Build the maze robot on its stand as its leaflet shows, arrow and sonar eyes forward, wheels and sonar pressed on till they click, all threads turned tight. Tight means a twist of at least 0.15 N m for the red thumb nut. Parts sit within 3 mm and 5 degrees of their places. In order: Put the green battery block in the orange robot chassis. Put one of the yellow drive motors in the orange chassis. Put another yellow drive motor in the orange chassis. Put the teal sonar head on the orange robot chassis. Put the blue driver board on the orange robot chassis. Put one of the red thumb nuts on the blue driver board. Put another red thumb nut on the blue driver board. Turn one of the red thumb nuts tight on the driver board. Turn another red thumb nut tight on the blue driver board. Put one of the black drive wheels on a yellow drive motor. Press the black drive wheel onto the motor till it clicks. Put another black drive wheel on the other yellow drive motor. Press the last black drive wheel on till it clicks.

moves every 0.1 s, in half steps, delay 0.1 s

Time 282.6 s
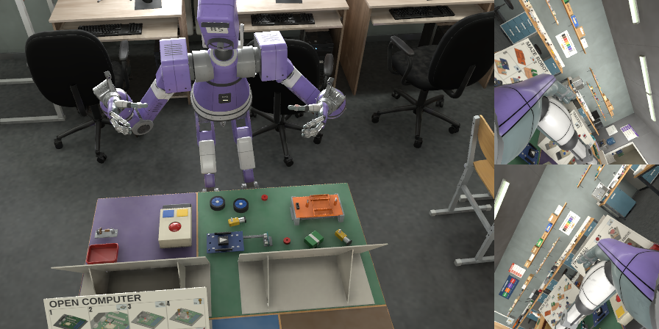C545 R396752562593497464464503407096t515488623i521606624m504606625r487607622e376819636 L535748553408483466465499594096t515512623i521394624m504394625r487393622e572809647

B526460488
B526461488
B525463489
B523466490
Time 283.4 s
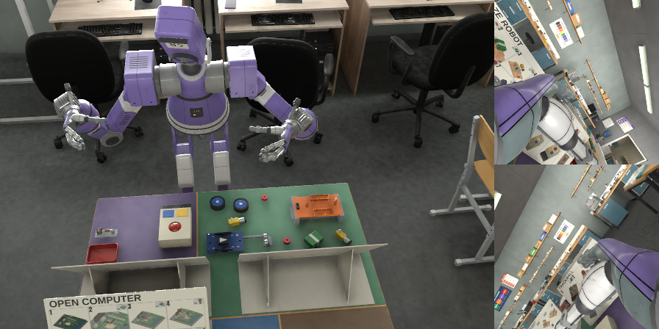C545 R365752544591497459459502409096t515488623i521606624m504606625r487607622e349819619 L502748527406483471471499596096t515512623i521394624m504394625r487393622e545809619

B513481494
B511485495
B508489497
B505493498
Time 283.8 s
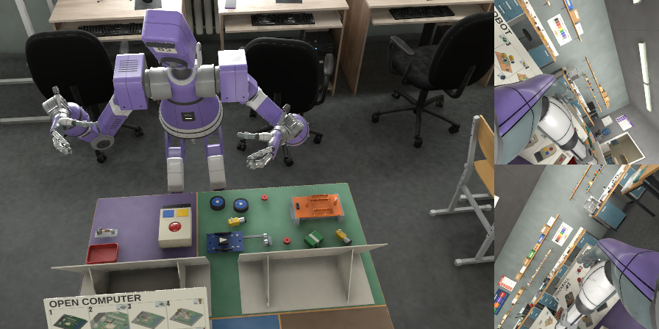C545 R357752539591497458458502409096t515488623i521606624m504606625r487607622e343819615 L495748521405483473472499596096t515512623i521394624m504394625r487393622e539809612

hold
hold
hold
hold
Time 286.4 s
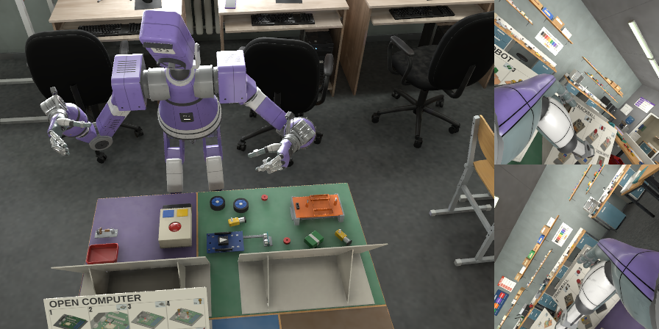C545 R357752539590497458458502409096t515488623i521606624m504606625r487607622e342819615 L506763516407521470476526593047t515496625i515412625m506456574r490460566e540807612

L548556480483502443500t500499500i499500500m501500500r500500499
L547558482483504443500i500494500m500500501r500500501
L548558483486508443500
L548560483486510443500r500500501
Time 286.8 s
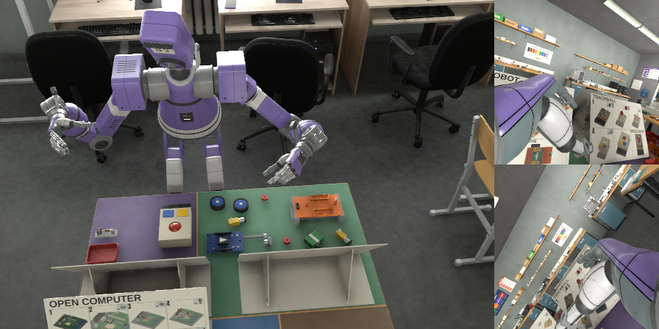C545 R357752539590497457458502409096t515488623i521606624m504606625r487607622e342819615 L517777512421552468493544590045t515494625i515413626m506456574r490460566e542804610

L547558482486512443500i500499500
L547560482489514443500
L547560482491514443500
L545560483493516445500
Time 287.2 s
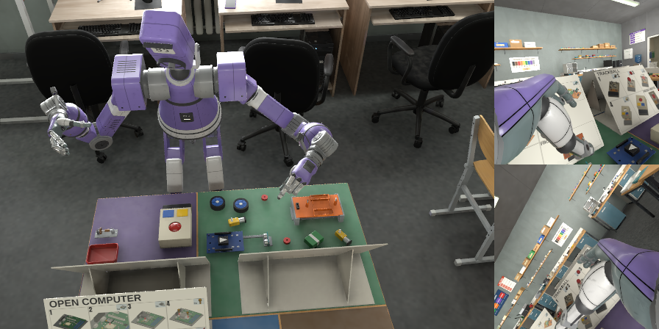C545 R357752539590497457458502409096t515488623i521606624m504606625r487607622e342819615 L527790508444577469520549585046t515495625i515412626m506456574r490460566e545799606

L545560483494518443500
L545560480494518443500
L545562480497520443500
L545564480500520443500
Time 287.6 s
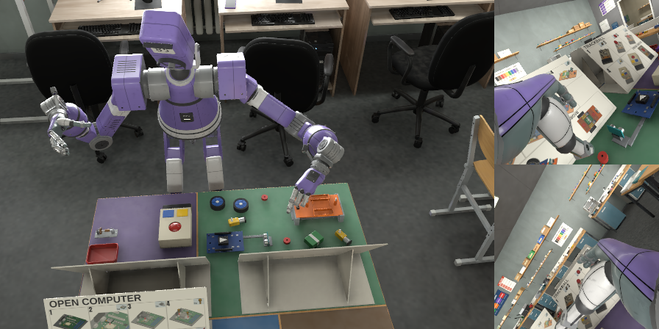C545 R357752539590497457458502409096t515488623i521606624m504606625r487607622e342819615 L538803505473592472549538578046t515495625i515412626m506456574r490460566e547795602

L544564482501520445500
L544564482504520445500
L542560483506520446500
L535550484506518455500
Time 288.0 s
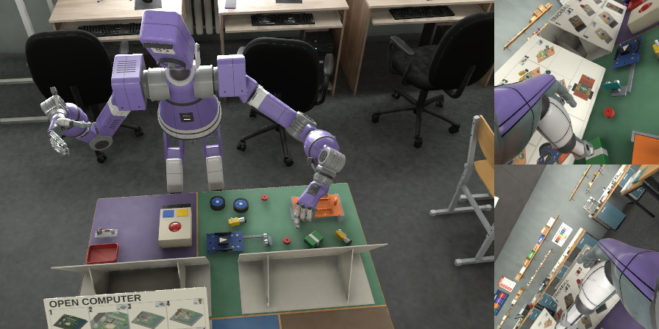C545 R357752539590497457458502409096t515488623i521606624m504606625r487607622e342819615 L548817501507597476570513570046t515495625i515412626m506456574r490460566e547791596

L527538487504514467500
L516522493503508480500
hold
hold
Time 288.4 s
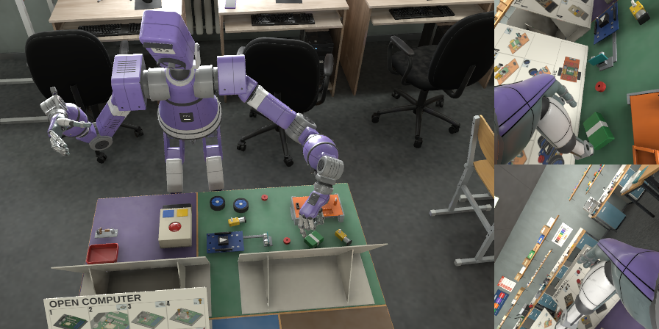C545 R357752539590497457458502409096t515488623i521606624m504606625r487607622e342819615 L553822499521595477576500565046t515495625i515412626m506456574r490460566e547790593

hold
L500512500
L503524500
L504534499
L506538497500502500500
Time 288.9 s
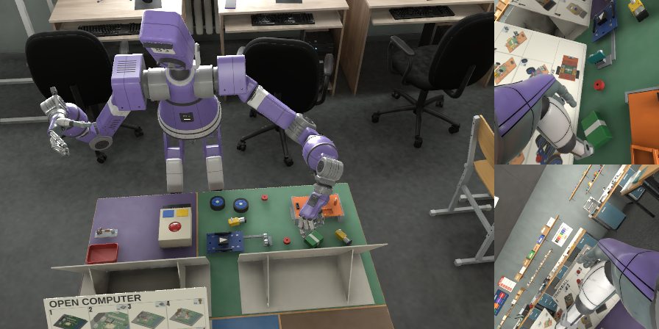C545 R357752539590497458458502409096t515488623i521606624m504606625r487607622e342819615 L553825499521595477576500565046t515495625i515412626m506456574r490460566e546791593

L504538496
L504536496
L503530497
L501522499
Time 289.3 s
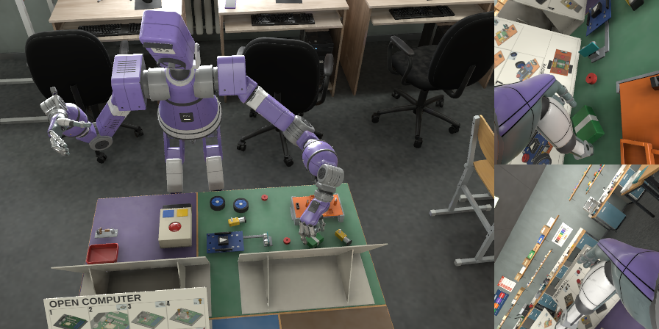C545 R357752539590497457458502409096t515488623i521606624m504606625r487607622e342819615 L554832498520595477576500565046t515495625i515412626m506456574r490460566e544794592

L500512500
L500504500
hold
hold
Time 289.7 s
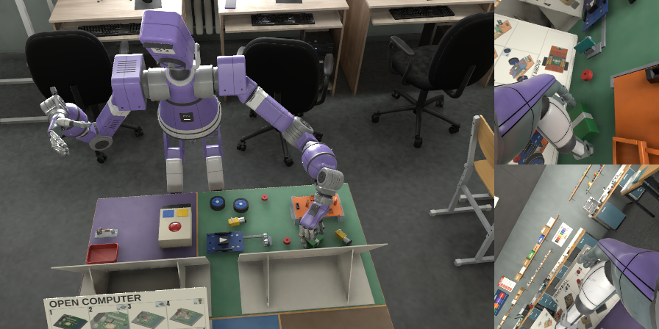C545 R357752539590497458458502409096t515488623i521606624m504606625r487607622e342819615 L554835498520595477576500565046t515495625i515412626m506456574r490460566e544794592

Lt500495500i500505500
Lt500490500i500511500
Lt500489500i500511500
Lt499500500i500501500
Lt500495499i500505499m500500498r500500499
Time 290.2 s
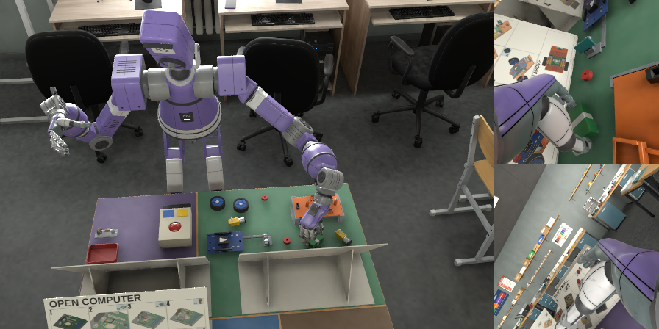C545 R357752539590497458458502409096t515488623i521606624m504606625r487607622e342819615 L554835498520595477576500565035t515488624i515420625m506456573r490460566e544794592

Lt501488499i501512499m500500497r500500497
Lt501483498i501517498m500500497
Lm500500497r500500497
Lt501481497i502519497m500500497r500500497
Lm500500497r500500497
Lm500500497r500500497
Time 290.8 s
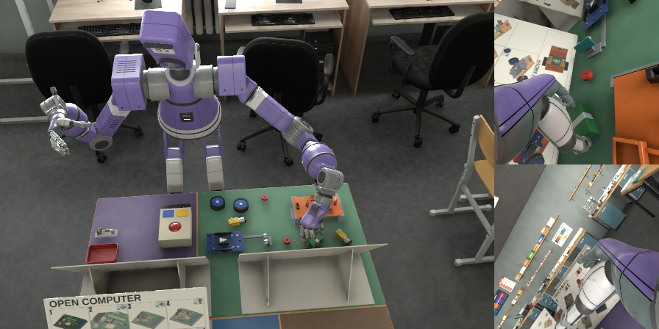C545 R357752539590497458458502409096t515488623i521606624m504606625r487607622e342819615 L554835498520595477576500565033t515487624i515421625m506456569r490460562e544794592

Lm500500497r500499497
hold
Lm501500497r500499498
hold
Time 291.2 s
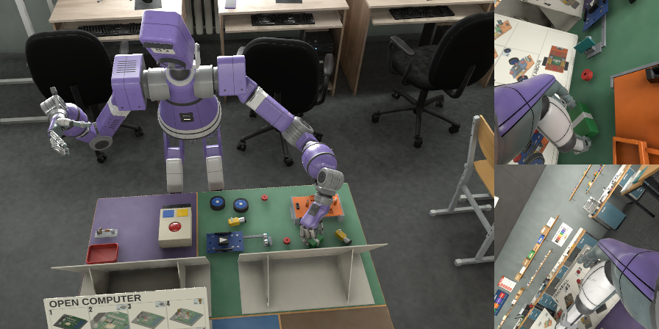C545 R357752539590497458458502409096t515488623i521606624m504606625r487607622e342819615 L554835498520595477576500565033t515486624i515421625m506456565r490459558e544794592

Lm500499497r500499498
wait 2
L500488500
L500476500
L500460503
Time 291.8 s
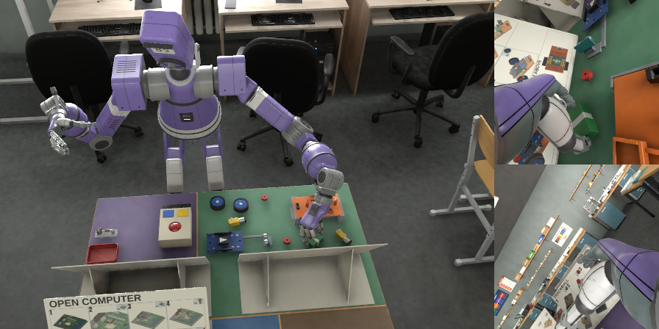C545 R357752539590497458458502409096t515488623i521606624m504606625r487607622e342819615 L554833498520595477576500565033t515486624i515421625m506455563r490458556e545793592

L500450508500504500500
L503436520499514499500
L509430534500522497500
L514422554500534497500
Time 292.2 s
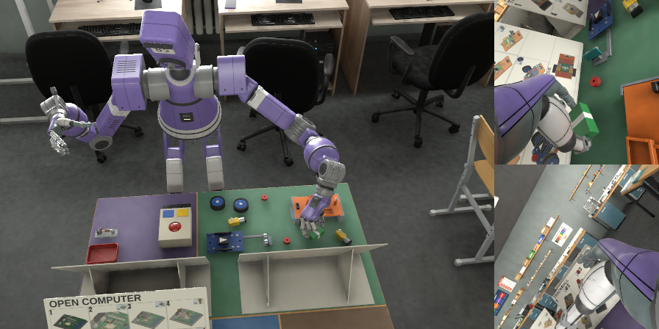C545 R357752539590497458458502409096t515488623i521606624m504606625r487607622e342819615 L554822501520595475580499560033t515486624i515421625m506455563r490458556e548789594

L520426568499542496500
L527444583497546494500
L528472593499546493500
L528504593499544493500
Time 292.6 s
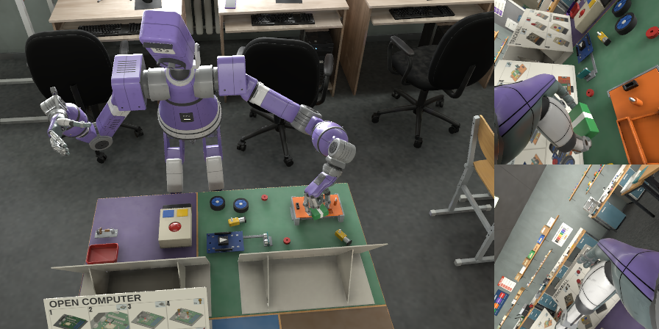C545 R357752539590497458458502409096t515488623i521606624m504606625r487607622e342819615 L559809515515594468594496535033t515486624i515421625m506455563r490458556e554782603

L526526588499540493500
L519542564499528496500
L513546541500518497500
L506542520501510499500
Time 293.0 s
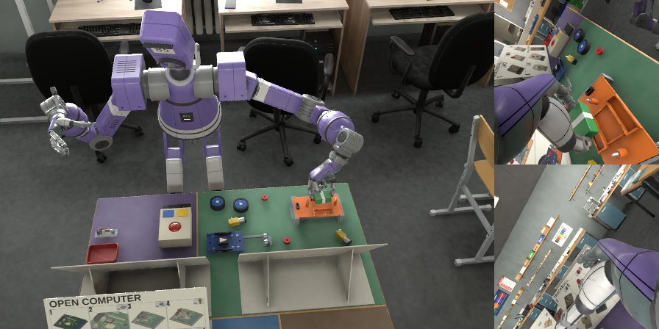C545 R357752539590497458458502409096t515488623i521606624m504606625r487607622e342819615 L563815531511592463599493511033t515486624i515421625m506455563r490458556e556782614

L503534508501504499500
L500520503
hold
hold
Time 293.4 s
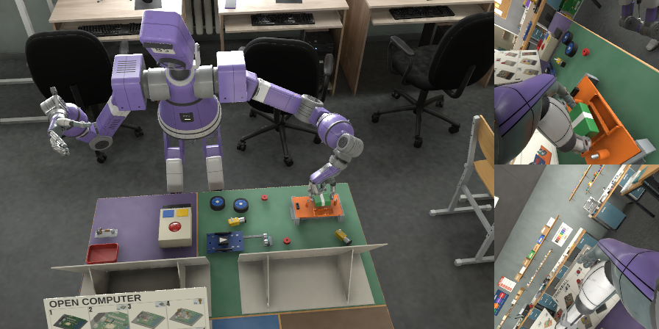C545 R357752539590497458458502409096t515488623i521606624m504606625r487607622e342819615 L563820532511592463599492508033t515486624i515421625m506455563r490458556e555783614

hold
L501500499497500500500
L503500497494500500500
L501504499
L500508500
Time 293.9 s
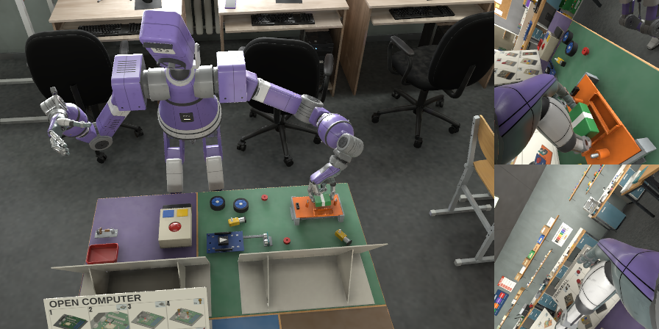C545 R357752539590497458458502409096t515488623i521606624m504606625r487607622e342819615 L564820532511591461599492509033t515486624i515421625m506455563r490458556e555784615

L500510500
L500508500t500482498r500499500
L500504503
L499502504
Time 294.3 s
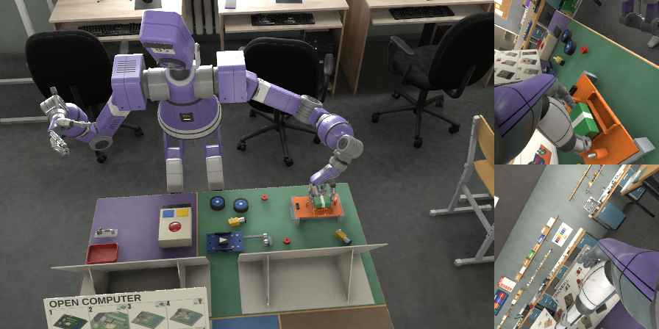C545 R357752539590497458458502409096t515488623i521606624m504606625r487607622e342819615 L564822532511591461599492509033t515487624i515421625m506455563r490457556e555785615

L499502501507500501500
L500504497513500501500
L501504493511500500500
L501506496
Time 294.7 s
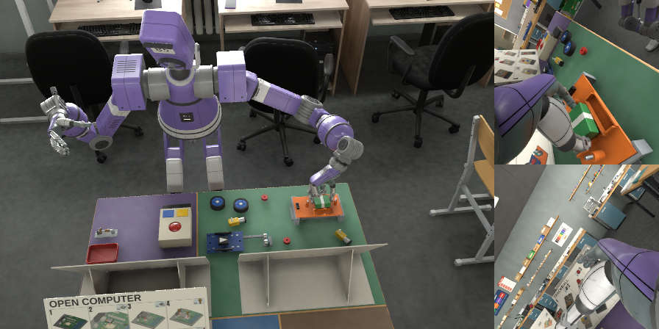C545 R357752539590497457458502409096t515488623i521606624m504606625r487607622e342819615 L564823532510593466599492508033t515487625i515421625m506455563r490457556e555784612

hold
hold
L496500499
L493500499
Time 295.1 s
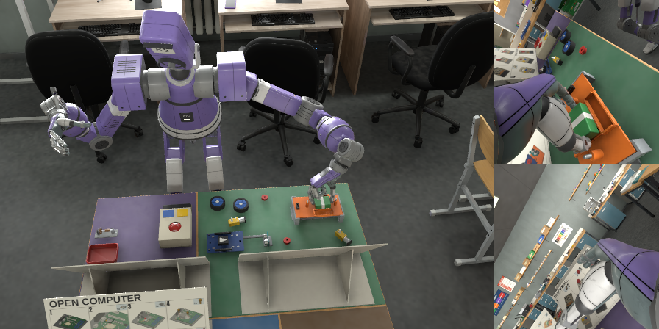C545 R357752539590497458458502409096t515488623i521606624m504606625r487607622e342819615 L564824532510594467599492508033t515487625i515421625m506455563r490457556e555784612

L494500500500500503500
L500500500500500506500
L503502500499500510500
L504502501499500513500
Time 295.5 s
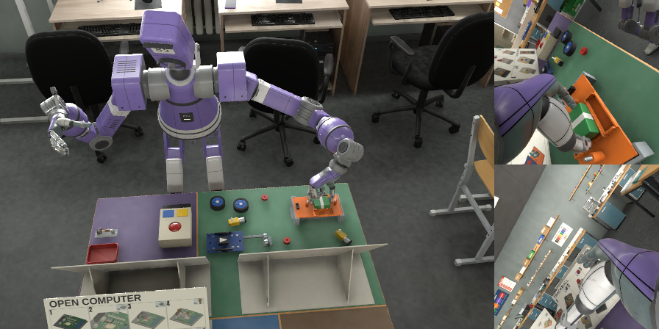C545 R357752539590497458458502409096t515488623i521606624m504606625r487607622e342819615 L563824532508594467600494508034t515487625i515422625m506455563r490457556e554785611

L504504501
L503506500
L503506500500500500500
hold
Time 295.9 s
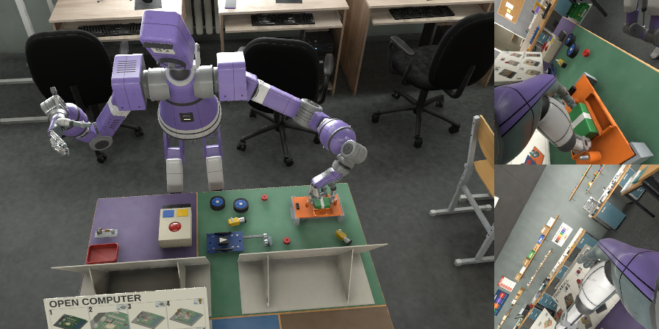C545 R357752539590497457458502409096t515488623i521606624m504606625r487607622e342819615 L564825532503594467600499508034t515487625i515422625m506455563r490457556e554785610

hold
L500500500
Lt501486498i501514498
Lt500495500i500505500
Lt500501500i500499500
Lt500501500i500499500
Lt500502500i500498500
Lt500502500i500498500
Lt500504500i500495500m500500502r500501501
Lt500504500i500496500m500501506r500501505
